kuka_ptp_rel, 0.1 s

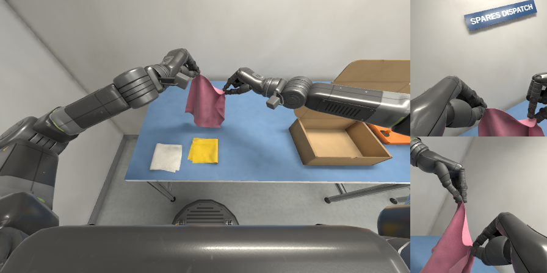R joints 95 57 -105 111 79 1 21, 513 -82 1041, 28 62 -73, 59 49 64, 0, tips 14 41 125, 16 53 126, 6 45 63, -10 43 56, -22 42 51. L joints 69 41 -62 126 20 -61 78, 512 34 1109, 50 -47 -73, -78 10 -61, 0, tips 17 -48 123, 23 -54 127, 5 -42 123, -13 -47 122, -28 -49 110. Torso joints 297. Base. Head 0 54. Camera 83 0 1375, 55 0 -83, 0 -100 0

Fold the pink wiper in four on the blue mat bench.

R: PTP_REL {A1 -2.21, A2 -0.15, A3 2.69, A4 0.11, A5 -1.10, A6 -1.23, A7 0.29}
L: PTP_REL {A1 2.25, A2 0.26, A3 -0.63, A4 -0.68, A5 3.46, A6 0.62, A7 -3.31}
